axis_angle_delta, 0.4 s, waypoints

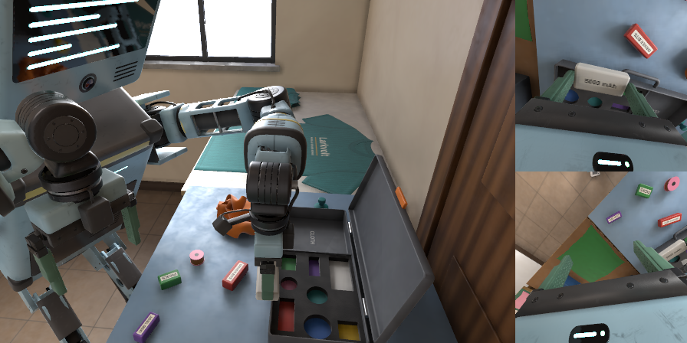R 412 -130 243, 0 0 -100, 0 100 0, 110. L 550 108 94, 0 0 -100, -55 83 0, 91. Base. Camera 818 -294 603, -51 70 -50, 81 59 0

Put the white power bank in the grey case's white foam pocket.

right position: 0.0 0.0 0.0
left position: 8.0 12.1 0.3; rotation: 0.14 -0.03 -0.99 3.1; gripper: 8.2
